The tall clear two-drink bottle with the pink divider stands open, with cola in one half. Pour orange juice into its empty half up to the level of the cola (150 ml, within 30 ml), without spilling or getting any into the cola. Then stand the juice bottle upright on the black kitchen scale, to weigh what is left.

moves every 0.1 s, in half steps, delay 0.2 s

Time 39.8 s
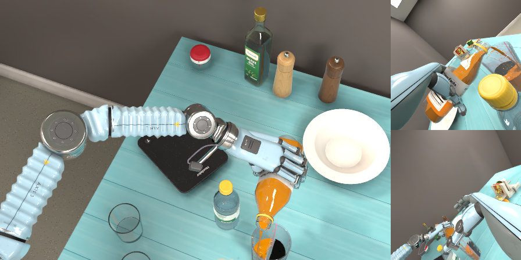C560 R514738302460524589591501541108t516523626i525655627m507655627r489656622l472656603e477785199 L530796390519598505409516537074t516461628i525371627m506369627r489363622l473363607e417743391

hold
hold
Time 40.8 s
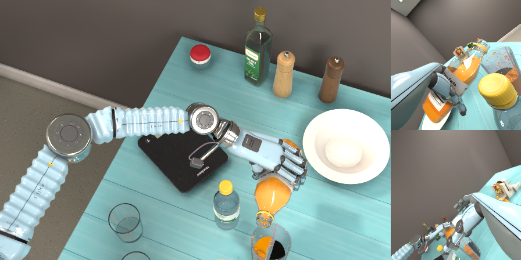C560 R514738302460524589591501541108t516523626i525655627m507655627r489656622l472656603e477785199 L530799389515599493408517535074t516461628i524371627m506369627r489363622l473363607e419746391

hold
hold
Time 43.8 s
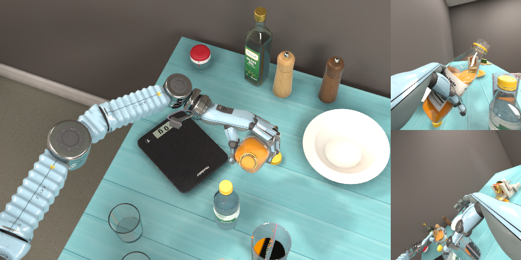C560 R514738302460524589591501541108t516523626i525655627m507655627r489656622l472656603e477785199 L515797405515578440403523505074t516460628i524371627m506369627r489363622l473363607e415758394

L440510532472488501500
L437512530472488501500
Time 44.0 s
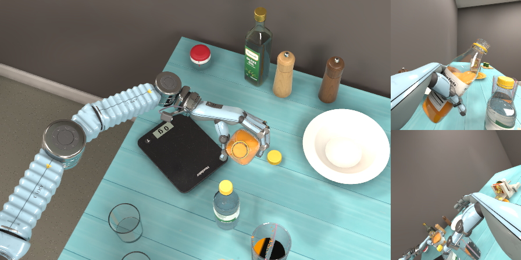C560 R514738302460524589591501541108t516523626i525655627m507655627r489656622l472656603e477785199 L509798409518571432402522498074t516460628i524371627m506369627r489363622l473363607e411760395

L435512529472488501500
L432514530472488501500
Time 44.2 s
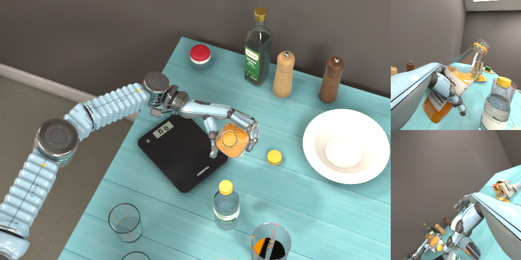C560 R514738302460524589591501541108t516523626i525655627m507655627r489656622l472656603e477785199 L503799412521563425403521491074t516460628i524371627m506369627r488363622l473363607e406762397

L430518526470488500500
L428522525471488503500
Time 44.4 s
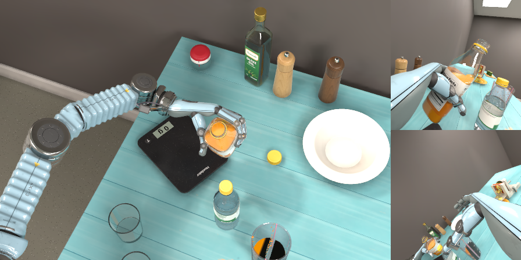C560 R514738302460524589591501541108t516523626i525655627m507655627r489656622l472656603e477785199 L496801415524554419403519484074t516460628i524371627m506369627r488363622l473363607e400763398

L429524524472490501500
L432528521475490500500
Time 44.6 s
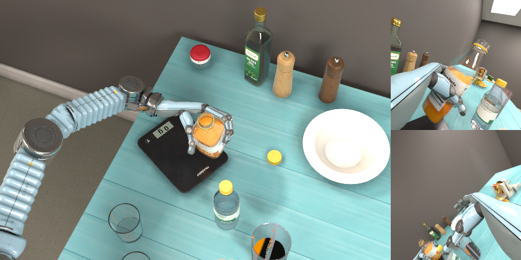C560 R514738302460524589591501541108t516523626i525655627m507655627r489656622l472656603e477785199 L488803418528544415404516477074t515460628i524371627m506369627r488363622l473363607e395765399

L444530516481492501500
L459528510486494501500
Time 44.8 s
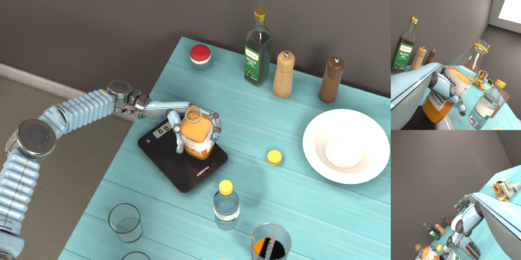C560 R513738302460524589591501541108t516523626i525655627m507655627r489656622l472656603e477785199 L481806421532535412405513471074t515460628i524371627m506369627r488363622l473363607e390766399

L475522505490498502500
L487516502
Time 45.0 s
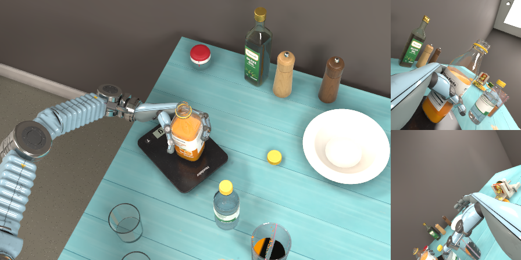C560 R513738302460524589591501541108t516523626i525655627m507655627r489656622l472656603e477785199 L475809423535529411406510467074t515460628i524371627m506369627r488363622l473363607e387768399

L493510501500500500500
L496508500500498500500
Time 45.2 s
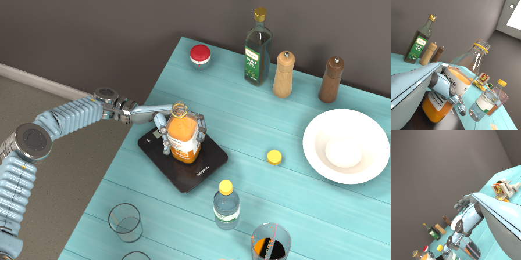C560 R513738302460524589591501541108t516523626i525655627m507655627r489656622l472656603e477785199 L473812424535526410406509466074t515460628i524371627m506369627r488363622l473363607e386770399

L498502499
hold
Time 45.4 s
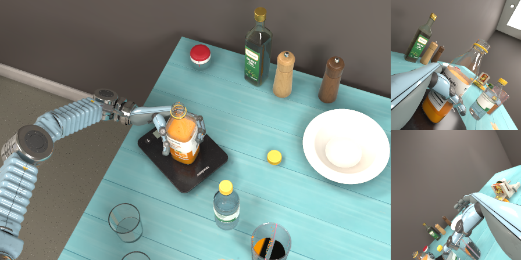C560 R514738302460524589591501541108t516523626i525655627m507655627r489656622l472656603e477785199 L472813424535526410406509466074t515460628i524371627m506369627r488363622l473363607e386772399

hold
hold
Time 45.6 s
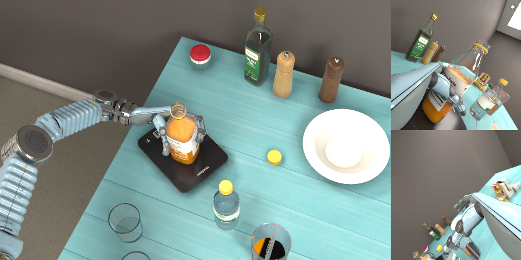C560 R513738302460524589591501541108t516523626i525655627m507655627r489656622l472656603e477785199 L473813424536525410407509465074t515460628i524371627m506369627r488363622l473363607e386772399

L498500499t500496501i500504500m500503500r500501500
L498500499500500500500t499500500i500500501m500501500r500500501
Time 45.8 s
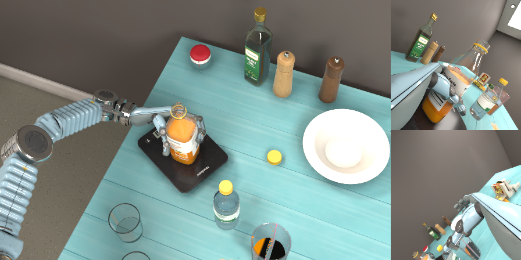C560 R513738302460524589591501541108t516523626i525655627m507655627r489656622l472656603e477785199 L473813424536526410407509465074t515460628i524371627m506369627r488363622l473363607e386772399

Lt500503499i500498500m500498500r500498500l500498500
Lt500504499i500497500m500496500r500496500l500496500
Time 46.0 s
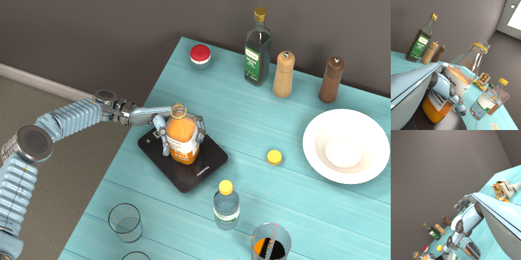C560 R513738302460524589591501541108t516523626i525655627m507655627r489656622l472656603e477785199 L473813424536526410407509465074t516460628i524370627m506369627r488363622l473363607e386772399

Lt500505501i500485500m500485500r500493499l500488500
Lt500516498i500478500m500476500r500486499l500485498
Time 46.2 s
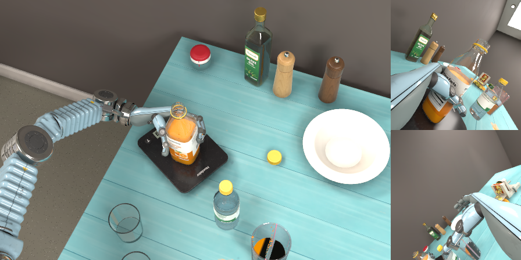C560 R513738302460524589591501541108t516523626i525655627m507655627r489656622l472656603e477785199 L472813424536526410407508465079t515463627i524368627m506367628r488361623l473362607e386772399

Lt501515498i500481499m500482499r500489500l500488496
Lt501510498m500492499r500492500l500496498
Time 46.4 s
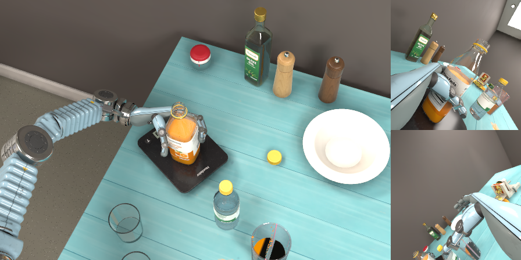C560 R513738302460524589591501541108t516523626i525655627m507655627r489656622l472656603e477785199 L472813424536526410407508465092t515466628i524358628m506357628r488356622l472352607e386772399

Lt500502500i500498500r500496500l500499499
Lm500501500
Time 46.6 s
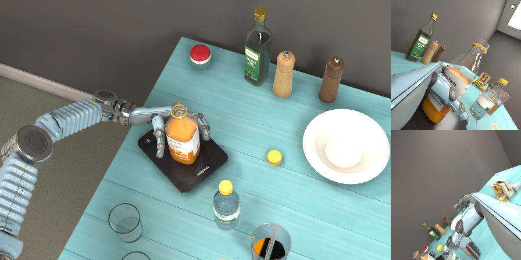C560 R513738302460524589591501541108t516523626i525655627m507655627r489656622l472656603e477785199 L472813424536526410407508465108t516478626i524345627m506344627r488347622l472345603e386772399

hold
hold
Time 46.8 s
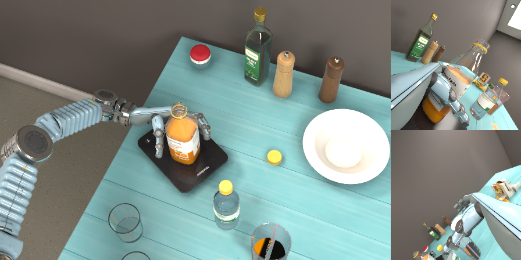C560 R513738302460524589591501541108t516523626i525655627m507655627r489656622l472656603e477785199 L472813424536526410407509465108t516478626i524344627m506344627r488345622l472345603e386772399

Lt500499500
hold
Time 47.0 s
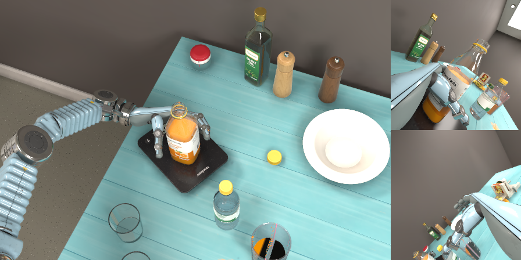C560 R513738302460524589591501541108t516523626i525655627m507655627r489656622l472656603e477785199 L472813424536526410407509465108t516478626i524344627m506345627r488344622l472344603e386772399

hold
hold
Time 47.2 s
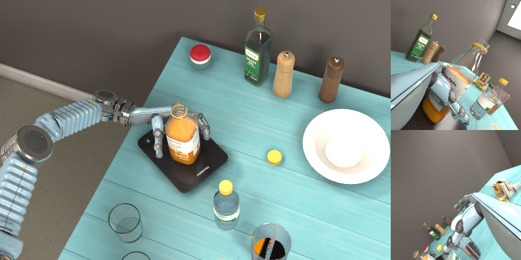C560 R513738302460524589591501541108t516523626i525655627m507655627r489656622l472656603e477785199 L472813424536526410407508465108t516477626i524344627m506345627r488344622l472344603e386772399

hold
hold
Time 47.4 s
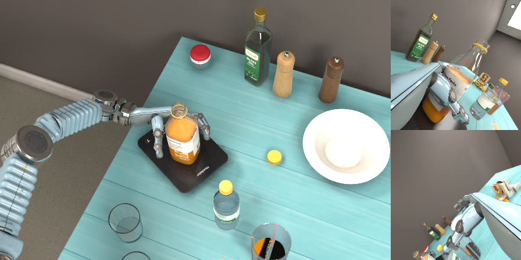C560 R513738302460524589591501541108t516523626i525655627m507655627r489656622l472656603e477785199 L472813424536526410407508465108t516477627i524344627m506345627r488344622l472344603e386772399

hold
hold
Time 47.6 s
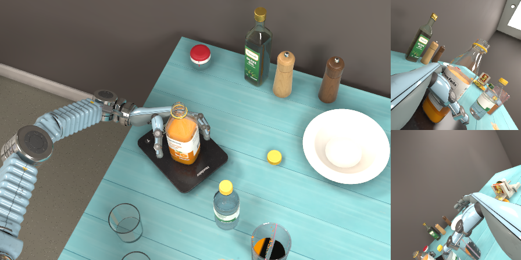C560 R513738302460524589591501541108t516523626i525655627m507655627r489656622l472656603e477785199 L472813424536526410407508465108t516477627i524344627m506345627r488344622l472344603e386772399

hold
hold
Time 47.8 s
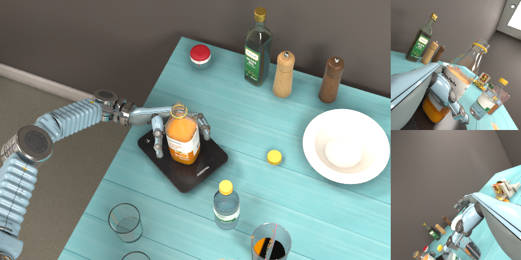C560 R513738302460524589591501541108t516523626i525655627m507655627r489656622l472656603e477785199 L472813424536526410407508465108t516477627i524344627m506345627r488344622l472344603e386772399

L498494504
L496486512
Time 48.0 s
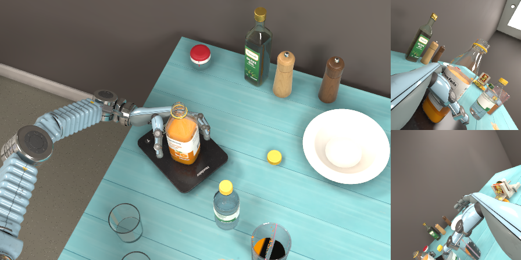C560 R513738302460524589591501541108t516523626i525655627m507655627r489656622l472656603e477785199 L472813424536526410407508465108t516477627i524344627m506345627r488344622l472344603e386772399

L494472520
L492460528
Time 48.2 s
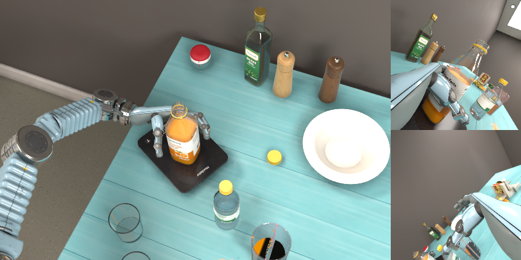C560 R513738302460524589591501541108t516523626i525655627m507655627r489656622l472656603e477785199 L472813424536526410407508465108t516477627i524344627m506345627r488344622l472344603e386772399

L489446533
L490432536
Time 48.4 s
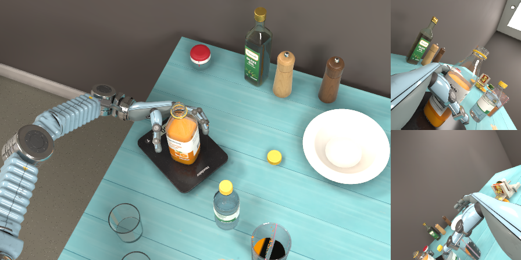C560 R513738302460524589591501541108t516523626i525655627m507655627r489656622l472656603e477785199 L472809427536526410407509465108t516477627i524344627m506345627r488344622l472344603e387772399

L491418534
L492412528
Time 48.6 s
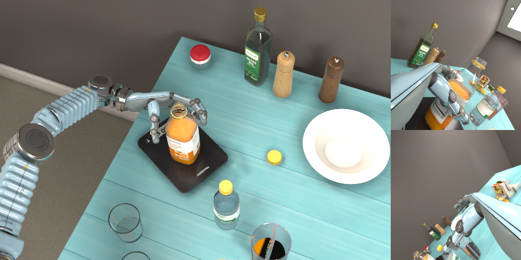C560 R513738302460524589591501541108t516523626i525655627m507655627r489656622l472656603e477785199 L470803431536526410407508465108t516477627i524344627m506345627r488344622l472344603e388770399

L490410519
L486408509
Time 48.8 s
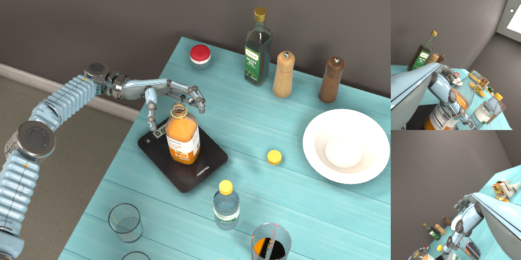C560 R513738302460524589591501541108t516523626i525655627m507655627r489656622l472656603e477785199 L470793435536526410407508465108t516477627i524344627m506345627r488344622l472344603e389768399

L483410493
L479416480
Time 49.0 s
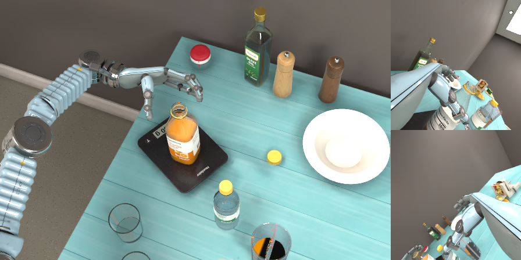C560 R513738302460524589591501541108t516523626i525655627m507655627r489656622l472656603e477785199 L468784437536526410407508465108t516477627i524344627m506345627r488344622l472344603e389763400

L476426472
L477442470
